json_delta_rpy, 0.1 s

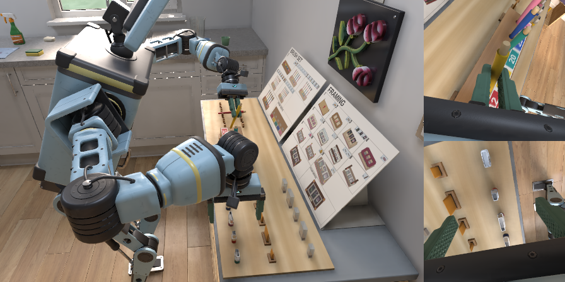R 411 -438 958, 0 1 -100, -100 1 0, 110. L 488 51 987, 7 -76 -64, -94 -26 21, 12. Base. Camera 318 -989 1559, 6 83 -55, 100 -9 -2

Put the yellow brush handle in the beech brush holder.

{"left": {"position": {"x": -3.5, "y": -9.4, "z": 0.3}, "rotation": {"roll": -3.2, "pitch": -3.5, "yaw": -2.9}, "grip": 0.00}}
